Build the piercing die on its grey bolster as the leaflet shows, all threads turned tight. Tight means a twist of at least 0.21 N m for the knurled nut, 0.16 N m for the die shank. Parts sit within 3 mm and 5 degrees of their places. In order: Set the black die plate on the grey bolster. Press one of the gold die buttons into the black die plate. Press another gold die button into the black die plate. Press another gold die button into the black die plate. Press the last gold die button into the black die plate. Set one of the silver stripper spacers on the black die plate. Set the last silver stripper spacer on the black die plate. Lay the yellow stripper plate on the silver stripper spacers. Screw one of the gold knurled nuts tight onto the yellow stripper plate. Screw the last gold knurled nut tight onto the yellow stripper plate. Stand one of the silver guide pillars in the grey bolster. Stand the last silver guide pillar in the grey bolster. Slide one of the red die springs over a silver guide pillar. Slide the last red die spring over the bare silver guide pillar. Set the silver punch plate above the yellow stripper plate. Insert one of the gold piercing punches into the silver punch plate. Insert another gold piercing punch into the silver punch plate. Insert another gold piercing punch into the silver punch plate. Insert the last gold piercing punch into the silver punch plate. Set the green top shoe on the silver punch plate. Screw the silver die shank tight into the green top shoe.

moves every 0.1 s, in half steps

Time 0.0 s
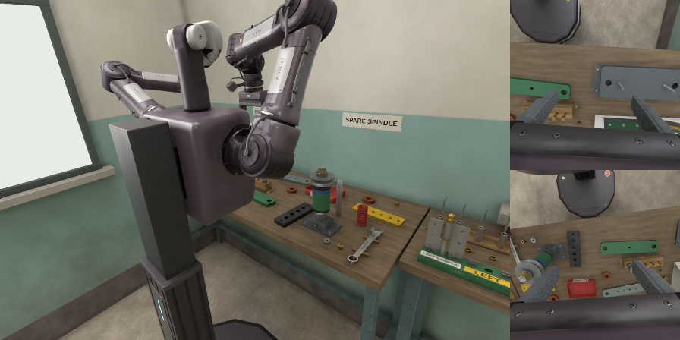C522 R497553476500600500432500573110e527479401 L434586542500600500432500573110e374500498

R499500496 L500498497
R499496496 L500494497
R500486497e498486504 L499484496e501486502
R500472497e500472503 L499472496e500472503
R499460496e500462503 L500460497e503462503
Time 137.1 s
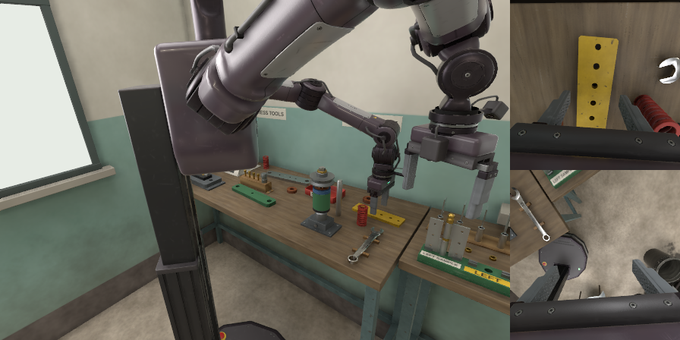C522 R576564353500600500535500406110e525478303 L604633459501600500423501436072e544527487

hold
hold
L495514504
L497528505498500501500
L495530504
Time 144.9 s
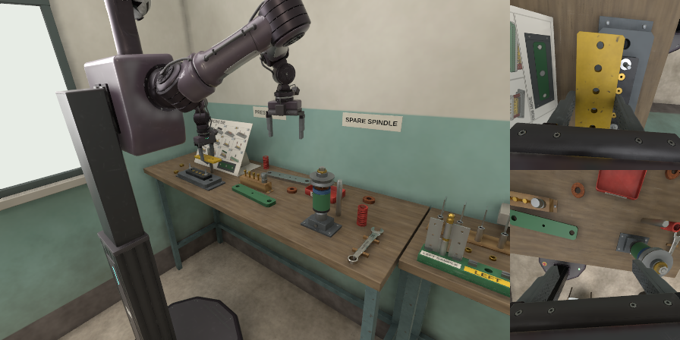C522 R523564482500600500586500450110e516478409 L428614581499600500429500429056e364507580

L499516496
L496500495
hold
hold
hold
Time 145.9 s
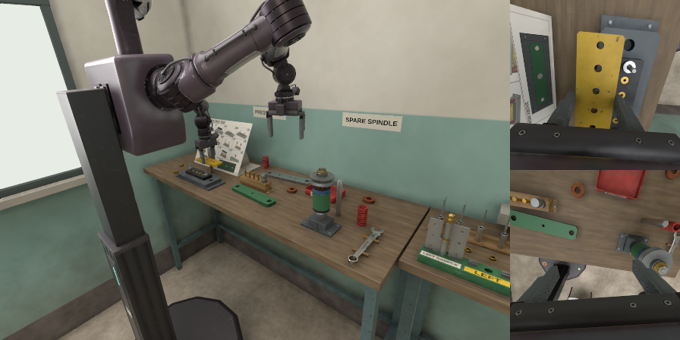C522 R523564482500600500586500450110e516478409 L429617581500600500430500429056e365509580

hold
L478494492
L457496486
L442498483
L441496481500502500500
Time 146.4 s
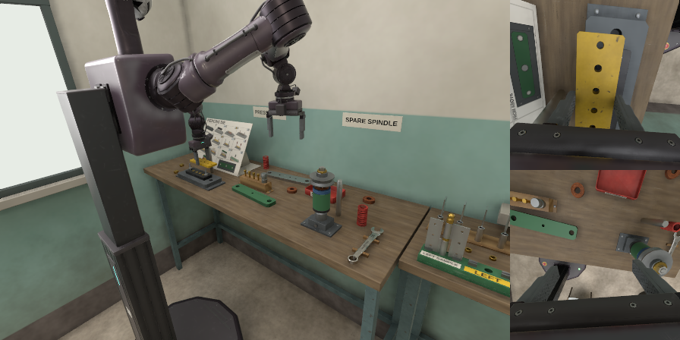C522 R523564482500600500586500450110e516478409 L421617579500600500429500429056e357509579

L449496485
L463498489e465508492
L481502492
L495504497
L502504499
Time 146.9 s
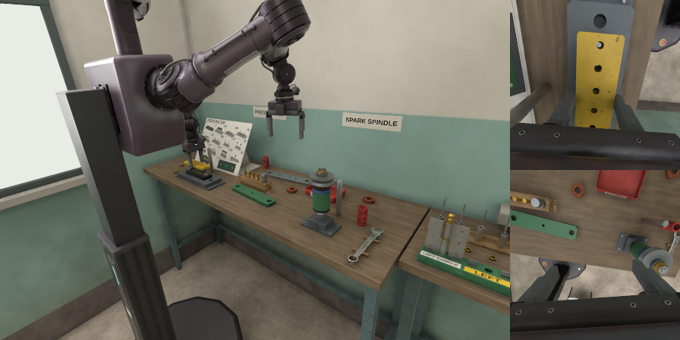C522 R523564482500600500586500450110e516478409 L413619577500600500429500430056e349510577

L499506496
L497506497
L497504497
hold
hold
hold
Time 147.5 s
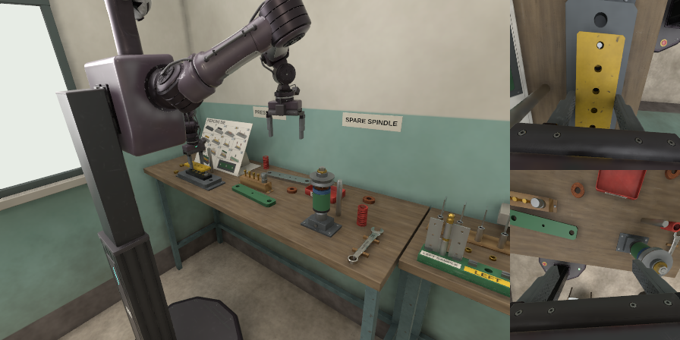C522 R523564482500600500586500450110e516479409 L413621577500600500429500429056e350511577

L499510496
L499524496
L499522498
L497512497
L497504497
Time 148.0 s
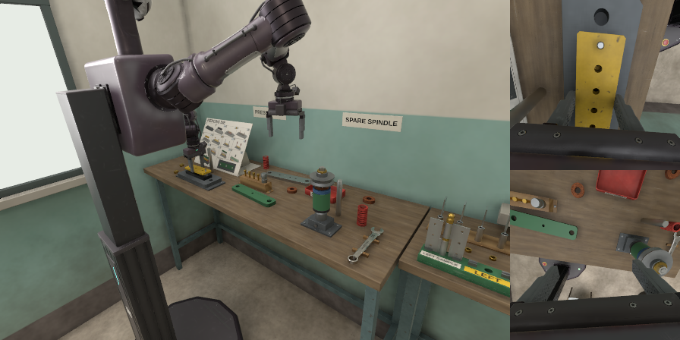C522 R523564482500600500586500450110e516478409 L413626577500600500429500429056e352513578

L499498496
hold
hold
L499494498500500500500
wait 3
L499498498500500500510
hold
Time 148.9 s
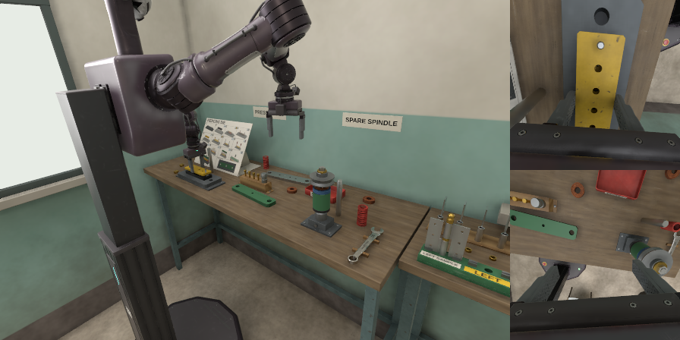C522 R523564482500600500586500450110e516478409 L413627577499600500429500429056e353513578

hold
hold
hold
hold
L499488498
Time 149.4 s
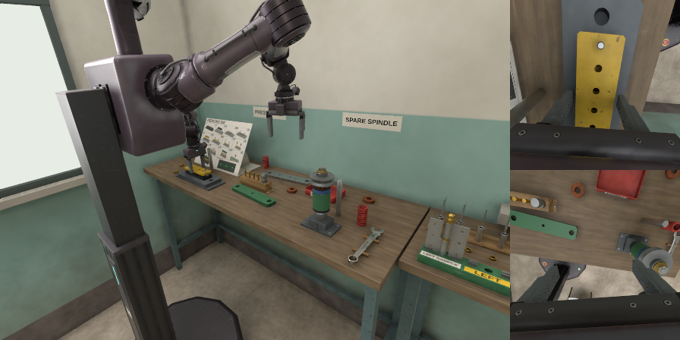C522 R523564482500600500586500450110e516478409 L413626577499600500429500429066e353513578

L499464498
L491444508499496498500
L476438530499488498500
L461450553500480500479
L450480572500474500500
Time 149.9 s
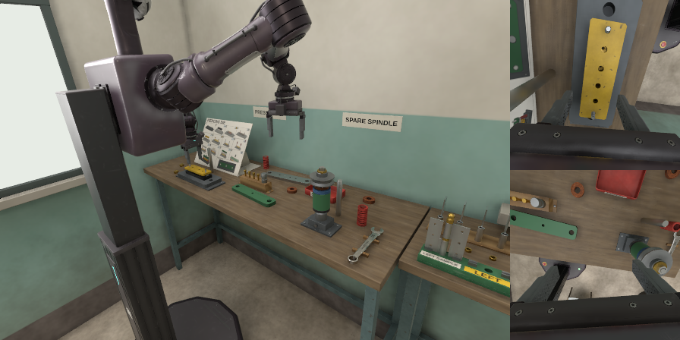C522 R523564481500600500586500450110e516479409 L409614583500600500435500424066e343510575

L445506581500470500500
L444518583500468500500
L445518581501468502500
L447516580503470500500
L447516580502470499500e507500505
